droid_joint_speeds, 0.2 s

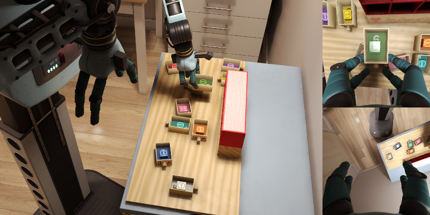R joints 132 38 -93 113 129 -98 -13, 336 -93 1312, 0 0 -100, 0 100 0, 112, tips 19 -66 131, 19 66 131, -19 66 131, -19 -66 131. L joints 66 101 -113 132 -139 53 -17, 273 409 910, 16 16 -97, 38 -92 -8, 45, tips 19 30 131, 19 -31 131, -19 -22 130, -19 22 130. Torso joints 831. Base. Camera 718 -492 1873, -36 56 -74, 85 53 -1

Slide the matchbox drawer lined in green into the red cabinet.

[0.00, 0.00, 0.00, -0.01, 0.00, -0.01, -0.01, 0.00, 0.000, 0.000, 0.000, 0.000, 0.000, 0.000, 0.000, 0.000, 0.000, 0.000, 0.000, 0.000, 0.07, 0.17, -0.13, 0.01, -0.10, -0.31, -0.03, 0.73, 0.000, 0.000, 0.000, 0.000, 0.000, 0.000, 0.000, 0.000, 0.000, 0.000, 0.000, 0.000, -0.004, 0.000, 0.000, 0.00]
